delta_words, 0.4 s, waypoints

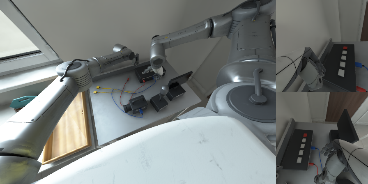R 91 511 479, -49 81 30, 86 51 4, 76, tips 11 5 134, 25 98 135, 6 97 135, -12 98 131. L -4 562 626, 26 96 -9, -41 3 -91, 0, tips 23 -48 87, 19 -52 135, 7 -47 80, -11 -43 72. Base. Head -23 58. Camera 696, 0 85 53, 100 0 0

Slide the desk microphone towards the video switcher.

R right 20 up 84 near 44 tipnear 11 cw 26 tipright 1 close 5t501502500i500496500m500498500r500497500 L right 0t500499501i499499500m500500500r500500501 B500500500
